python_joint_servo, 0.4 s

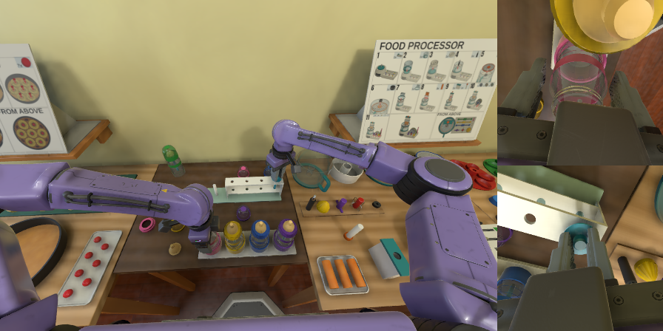R joints 95 35 83 90 -54 -103 57, 542 -131 128, 0 0 -100, 51 -86 0, 18. L joints 119 42 56 137 -63 -78 20, 327 120 96, 1 0 -100, -100 -1 -1, 74. Torso joints 786. Base. Camera 130 -3 641, 68 -2 -74, -4 -100 0
right.servo_j([1.657, 0.605, 1.447, 1.569, -0.937, -1.805, 0.988])
right.gripper.move(0.018)
left.servo_j([2.082, 0.735, 0.975, 2.389, -1.099, -1.355, 0.343])
left.gripper.move(0.074)
torso.move(0.786)
base.move(0.000, 0.000, 0.000)

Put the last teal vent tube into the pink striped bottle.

right.servo_j([1.677, 0.605, 1.449, 1.572, -0.913, -1.824, 0.998])
right.gripper.move(0.012)
left.servo_j([2.104, 0.742, 0.986, 2.390, -1.061, -1.370, 0.336])
